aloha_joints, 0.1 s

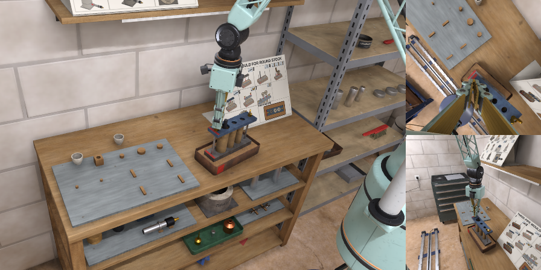R joints -31 37 121 0 23 -12, 584 335 205, 0 0 -100, 69 -73 0, 3. Torso joints 235. Camera -273 1015 947, 65 -47 -59, -51 -85 11
[-0.544, 0.638, 2.103, -0.002, 0.402, -0.211, 0.02, 0.235]

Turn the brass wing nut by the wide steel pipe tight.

[-0.544, 0.636, 2.103, 0.000, 0.404, -0.058, 0.00, 0.236]
